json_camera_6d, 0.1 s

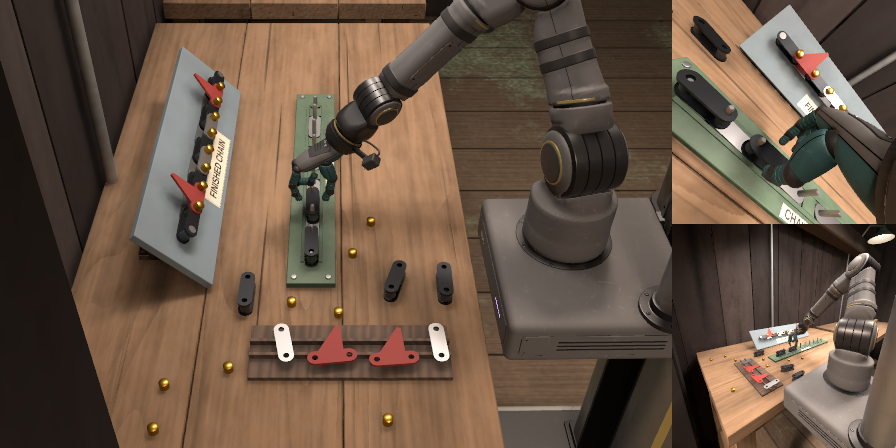R -42 -49 1443, -1 74 67, -100 -1 -1, 20, tips 13 16 104, 13 62 105, 6 36 62. Base. Camera 984, 0 -74 -67
{"arm": {"position": [-0.042, -0.049, 1.443], "rotation": [0.001, 0.672, -0.740, -1.000, -0.007, -0.008], "gripper": 0.020, "thumb": [0.013, 0.016, 0.104], "index": [0.013, 0.062, 0.105], "middle": [0.006, 0.036, 0.062]}, "base": [0.000, 0.000, 0.000]}

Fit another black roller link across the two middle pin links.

{"arm": {"position": [-0.041, -0.067, 1.426], "rotation": [0.002, 0.672, -0.741, -1.000, -0.007, -0.009], "gripper": 0.020, "thumb": [0.012, 0.017, 0.104], "index": [0.013, 0.062, 0.105], "middle": [0.006, 0.036, 0.061]}, "base": [0.000, 0.000, 0.000]}
